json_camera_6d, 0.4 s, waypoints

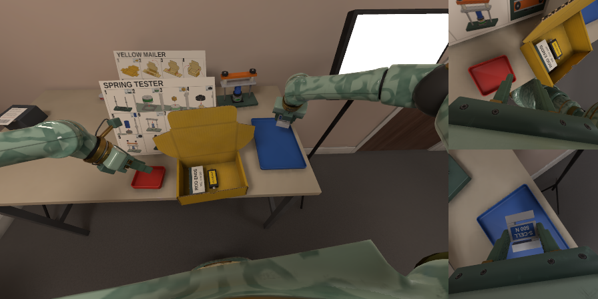R 256 -130 695, 14 26 96, 94 26 -21, 51. L -257 55 521, 46 39 80, 76 28 -58, 40. Base. Head -9 53. Camera 585, 0 -60 -80
{"right": {"position": [0.256, -0.130, 0.695], "rotation": [0.304, -0.930, 0.207, 0.942, 0.261, -0.211], "gripper": 0.051}, "left": {"position": [-0.257, 0.055, 0.521], "rotation": [0.449, -0.879, 0.163, 0.764, 0.282, -0.581], "gripper": 0.040}, "base": [0.000, 0.000, 0.000], "head": [-0.150, 0.921]}

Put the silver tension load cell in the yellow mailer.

{"right": {"position": [0.215, -0.046, 0.618], "rotation": [0.141, -0.960, 0.242, 0.987, 0.119, -0.104], "gripper": 0.042}, "left": {"position": [-0.265, 0.018, 0.544], "rotation": [0.687, -0.630, -0.362, 0.296, 0.698, -0.652], "gripper": 0.040}, "base": [0.000, 0.000, 0.000], "head": [-0.149, 0.921]}
